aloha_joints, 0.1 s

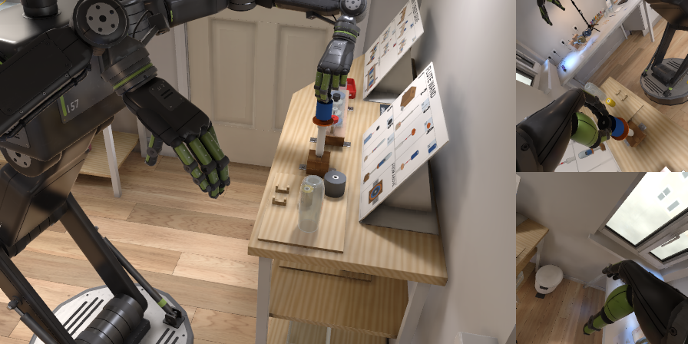R joints 104 53 -71 115 -102 97 -121, 461 -204 1204, 0 0 -100, 100 0 0, 96, tips 15 -12 123, 21 106 124, 4 106 125, -13 107 122, -28 104 102. L joints 101 64 -106 59 134 -91 -96, 473 437 1035, 0 -1 -100, 1 100 -1, 21, tips 14 -27 124, 24 -63 125, 6 -65 126, -10 -43 56, -22 -42 51. Torso joints 460. Base. Camera 786 -693 1623, -32 74 -59, 91 42 3
[1.758, 1.110, -1.843, 1.032, 2.344, -1.595, -1.683, 0.22, 0.014, -0.027, 0.124, 0.024, -0.063, 0.125, 0.006, -0.065, 0.126, -0.010, -0.043, 0.056, -0.022, -0.042, 0.051, 1.823, 0.922, -1.231, 2.006, -1.776, 1.687, -2.109, 1.00, 0.015, -0.012, 0.123, 0.021, 0.106, 0.124, 0.004, 0.106, 0.125, -0.013, 0.107, 0.122, -0.028, 0.104, 0.102, 0.460, 0.000, 0.000, 0.000]

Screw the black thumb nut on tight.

[1.719, 1.004, -1.818, 0.891, 2.310, -1.769, -1.930, 0.07, 0.015, -0.049, 0.117, 0.023, -0.053, 0.122, 0.006, -0.052, 0.120, -0.010, -0.042, 0.056, -0.022, -0.042, 0.051, 1.822, 0.921, -1.231, 2.006, -1.776, 1.686, -2.110, 1.00, 0.015, -0.012, 0.123, 0.021, 0.106, 0.124, 0.004, 0.106, 0.125, -0.013, 0.107, 0.122, -0.028, 0.104, 0.102, 0.460, 0.000, 0.000, 0.000]
